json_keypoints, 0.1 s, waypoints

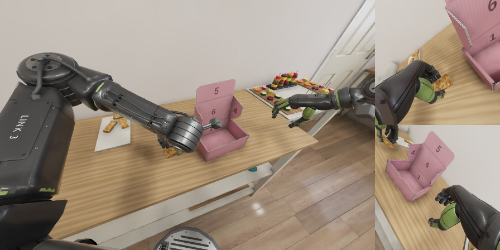R 528 -314 174, 11 17 -98, 55 81 21, 51, tips 15 14 124, 21 80 125, 4 80 125, -13 80 122, -28 83 109. L 385 93 108, 3 3 -100, -82 -58 -4, 30, tips 15 -22 125, 21 -68 126, 4 -68 125, -12 -67 122, -27 -65 109. Base. Head 8 43. Camera 105 10 497, 72 10 -68, 14 -99 0
{"right": {"points": [514.2, -335.0, 291.4, 508.4, -343.0, 166.6, 547.4, -285.2, 181.4], "thumb": [15.1, 13.8, 124.5], "index": [21.1, 80.1, 125.3], "middle": [3.9, 80.0, 125.3], "ring": [-12.7, 80.5, 121.8], "little": [-27.7, 82.7, 109.1]}, "left": {"points": [381.2, 89.4, 227.6, 364.1, 78.0, 106.7, 405.3, 107.1, 108.7], "thumb": [14.8, -22.4, 124.5], "index": [21.5, -68.0, 125.6], "middle": [3.7, -67.7, 124.9], "ring": [-12.3, -67.0, 121.9], "little": [-27.2, -64.6, 109.2]}, "base": [0.0, 0.0, 0.000], "head": [0.138, 0.750]}

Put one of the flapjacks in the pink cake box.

{"right": {"points": [515.1, -335.4, 291.6, 508.6, -341.6, 166.8, 547.7, -284.3, 182.1], "thumb": [15.2, 13.5, 124.5], "index": [21.1, 80.8, 125.3], "middle": [4.0, 80.1, 125.3], "ring": [-12.7, 80.7, 121.8], "little": [-27.5, 82.5, 109.0]}, "left": {"points": [365.6, -13.4, 237.7, 354.2, -21.0, 117.1, 383.4, -0.3, 118.4], "thumb": [14.4, -33.3, 122.6], "index": [21.3, -62.3, 124.5], "middle": [3.8, -64.9, 124.5], "ring": [-12.8, -64.6, 121.2], "little": [-27.2, -65.3, 109.2]}, "base": [0.4, 0.8, 0.000], "head": [0.120, 0.748]}
